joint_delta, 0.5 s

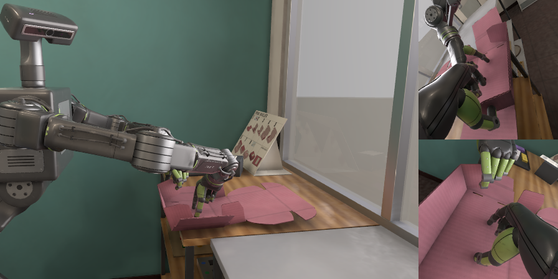R joints 81 20 -99 64 128 -61 -52, 492 -18 18, -29 2 -96, 6 100 0, 44, tips 15 5 125, 16 83 126, 7 44 72, -10 40 65, -21 39 59. L joints 57 53 -70 114 81 -46 -16, 432 97 49, 7 -15 -99, -36 92 -17, 28, tips 16 -17 107, 16 -76 108, 6 -44 74, -10 -40 66, -22 -39 60. Torso joints 351. Base. Camera 303 -1099 444, 20 96 -17, 98 -20 2

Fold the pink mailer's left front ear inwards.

R493495493497495501500504t500500500i499507500m500500499r500500500l500500500 L537404476451594443362499t499500500i500500499m500500500r499500500l501500500 B500500500
